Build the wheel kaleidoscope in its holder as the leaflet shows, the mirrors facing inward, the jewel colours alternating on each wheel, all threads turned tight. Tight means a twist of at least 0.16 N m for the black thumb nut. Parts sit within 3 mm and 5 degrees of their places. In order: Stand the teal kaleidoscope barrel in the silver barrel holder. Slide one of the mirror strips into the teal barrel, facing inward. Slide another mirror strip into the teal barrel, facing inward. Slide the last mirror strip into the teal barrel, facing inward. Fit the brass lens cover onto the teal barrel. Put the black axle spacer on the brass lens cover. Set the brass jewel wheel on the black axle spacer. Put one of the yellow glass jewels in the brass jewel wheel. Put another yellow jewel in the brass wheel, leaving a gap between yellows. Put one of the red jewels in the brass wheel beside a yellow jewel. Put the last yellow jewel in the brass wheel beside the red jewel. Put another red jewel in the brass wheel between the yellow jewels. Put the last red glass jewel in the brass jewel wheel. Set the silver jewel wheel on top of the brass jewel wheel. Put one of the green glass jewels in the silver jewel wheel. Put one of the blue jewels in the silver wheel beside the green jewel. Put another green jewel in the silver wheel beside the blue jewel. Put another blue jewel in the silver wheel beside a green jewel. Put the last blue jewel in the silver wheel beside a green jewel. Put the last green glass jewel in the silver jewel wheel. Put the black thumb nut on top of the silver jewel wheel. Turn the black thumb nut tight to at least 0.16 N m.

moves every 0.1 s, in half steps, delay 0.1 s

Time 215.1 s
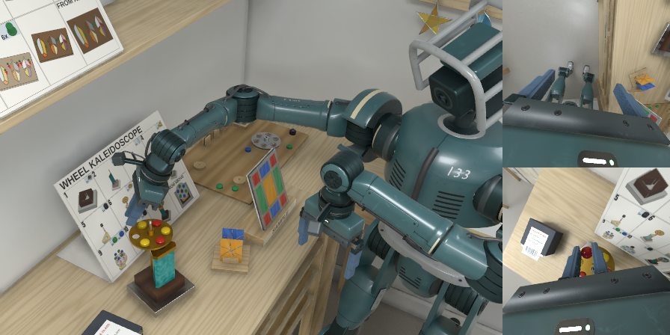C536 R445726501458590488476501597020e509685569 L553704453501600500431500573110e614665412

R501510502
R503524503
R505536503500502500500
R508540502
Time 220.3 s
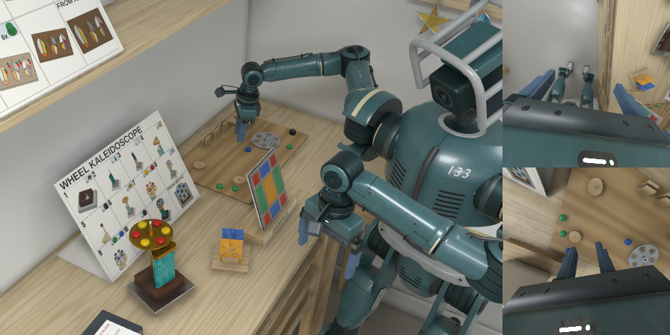C536 R511748626488599496485502599033e590680629 L553704453501600500431500573110e614665412

R550546599502502492500
R549550601502502492500
R548552598504502493500e504530499
R548552598504502493500e500532498
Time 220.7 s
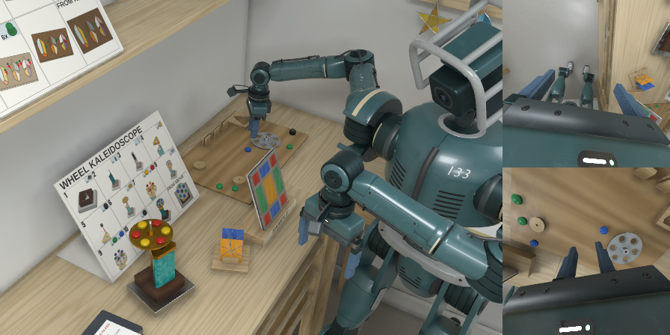C536 R522759648493600497487502599033e594683628 L553704453501600500431500573110e614665412

R547548594502502492500
R544546587501502494500
R534544570501500494500
R524538551
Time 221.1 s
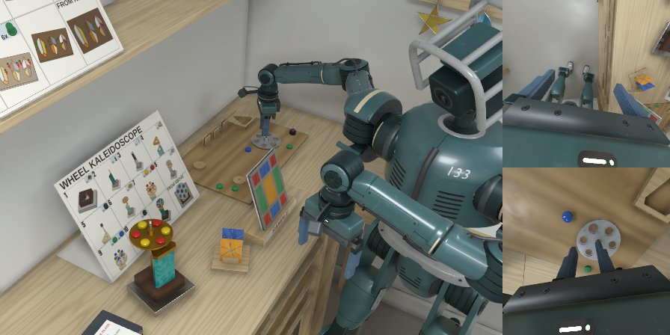C536 R533771668498600498488502599033e592691628 L553704453501600500431500573110e614665412

R512530528502500499500
R504522509
hold
R498504500
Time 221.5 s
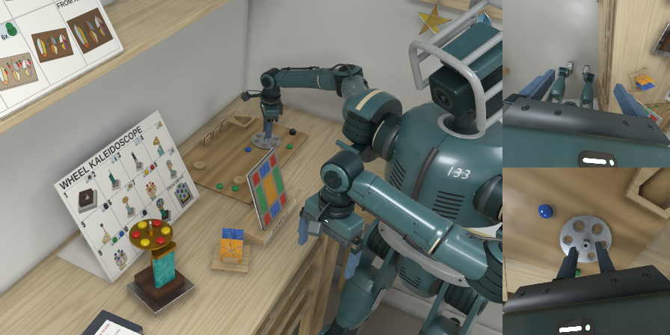C536 R535777673499600498488501599033e588695628 L553704453501600500431500573110e614665412

hold
hold
hold
R498510500
R498520500
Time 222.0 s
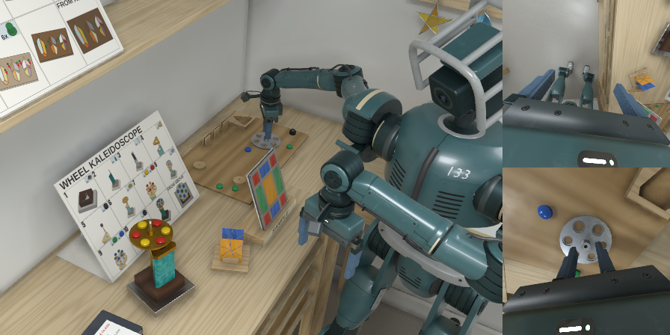C536 R535777673499600499488501599033e588696628 L553704453501600500431500573110e614665412

R500522500
R500518500
R500512498
R500508500
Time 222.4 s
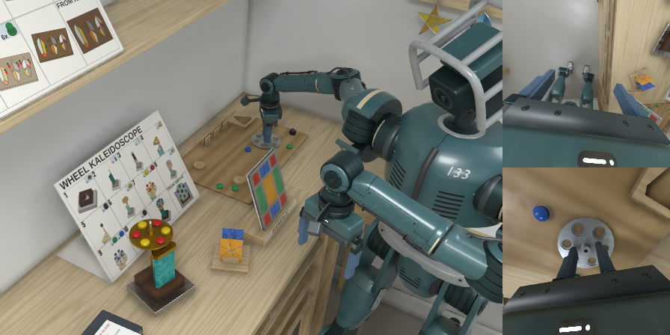C536 R535781673499600499488501599033e587698627 L553704453501600500431500573110e614665412

hold
hold
R500500500500500500466
hold
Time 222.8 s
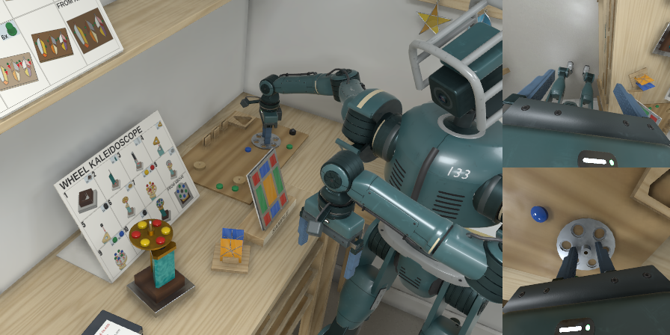C536 R535782673499600499488501599033e586699627 L553704453501600500431500573110e614665412

hold
hold
hold
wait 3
R500484500
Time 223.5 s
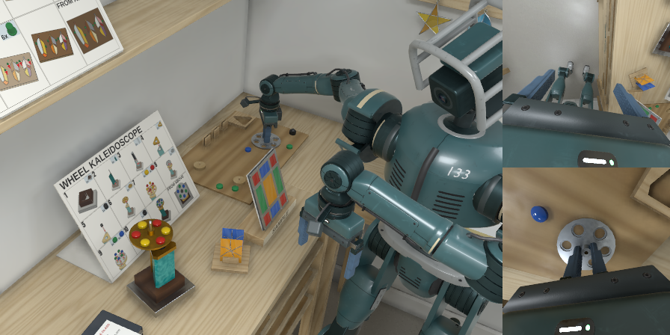C536 R535782673499600499488501599017e586699627 L553704453501600500431500573110e614665412

R497468495
R487452470
R473444442
R463446419
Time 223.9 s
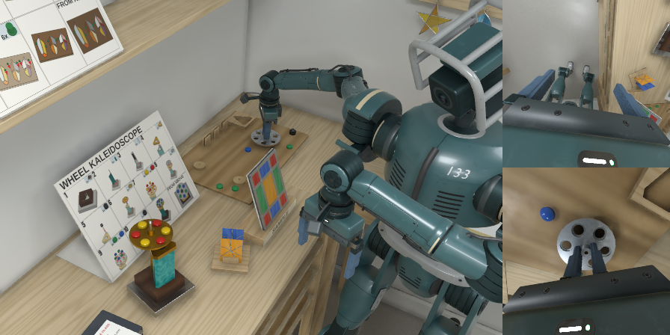C536 R533776670499600499488501599017e589695628 L553704453501600500431501573110e614665412

R455452406
R453454400
R453454400
R451454397
